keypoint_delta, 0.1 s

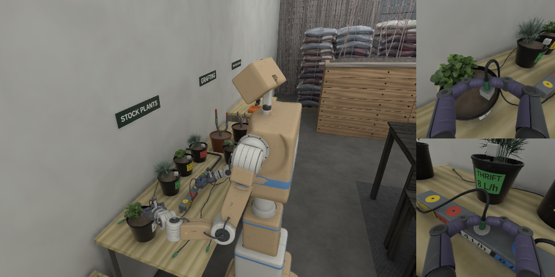R -136 926 1295, -94 33 -7, -10 -7 99, 6, tips 0 -16 130, 0 7 130. L -341 804 939, -55 34 76, 81 0 59, 7, tips 0 13 130, 0 -10 131. Base. Camera 983, -2 42 91, 100 5 0

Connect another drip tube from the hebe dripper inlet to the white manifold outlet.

R500500500500499507501500494t500507497i500488492 L500500500495499496506499504t500493496i500511494 B500500500
